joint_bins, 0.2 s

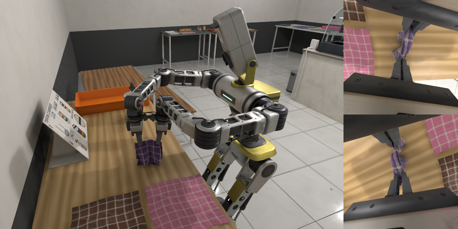R joints 97 16 -102 67 -75 86 64, 522 -76 147, -8 2 -100, 25 97 0, 9. L joints 90 7 -89 91 80 -87 69, 439 -52 146, 18 -5 -98, -26 -97 0, 3. Torso joints 393. Base. Camera 673 785 760, -30 -83 -48, -94 34 0

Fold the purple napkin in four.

125 115 130 100 130 128 126 12 130 133 126 118 130 132 99 11 130 128 128 128
